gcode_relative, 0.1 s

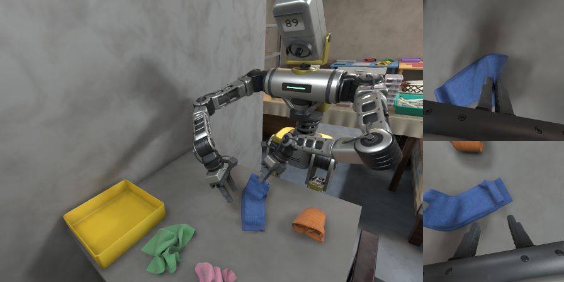R 491 -47 113, -16 40 -90, 93 36 0, 50. L 305 -29 67, 35 -39 -85, -90 12 -42, 7. Base. Camera 943 330 637, -63 -63 -45, -68 73 -8

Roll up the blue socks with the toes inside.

T1 G91 G1 X0.4 Y0.4 Z-0.2 A-0.1 B0.3 C0.1 S49.7
T2 G91 G1 X-0.5 Y-0.6 Z0.1 A0.0 B0.0 C0.0 S5.2
